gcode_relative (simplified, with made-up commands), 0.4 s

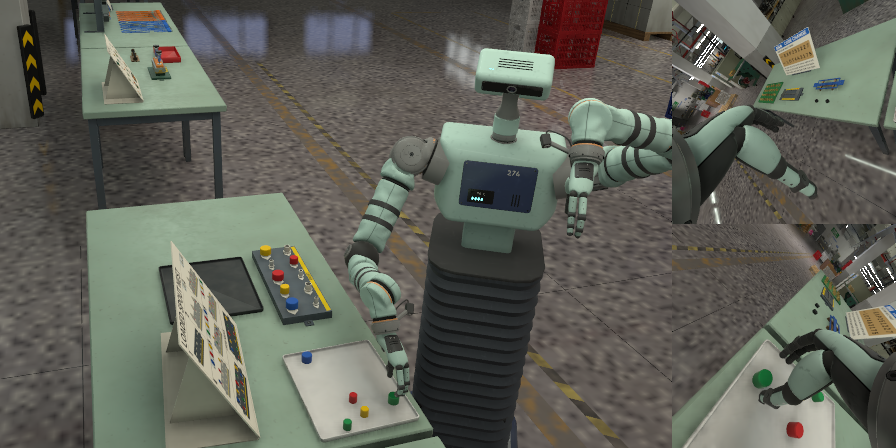R 568 -181 57, -1 -1 -100, 87 50 -1, 52, tips 13 7 105, 18 71 105, 4 72 105. L 523 122 484, 0 0 -100, -100 0 0, 81, tips 13 10 103, 18 -89 104, 3 -90 105. Base. Camera 1806 -102 1056, -88 -16 -44, -20 98 4

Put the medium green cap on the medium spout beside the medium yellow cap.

T1 G91 G1 X1.3 Y1.2 Z-8.5 A0.0 B0.0 C0.0 S51.9
T2 G91 G1 X-0.5 Y-0.2 Z0.2
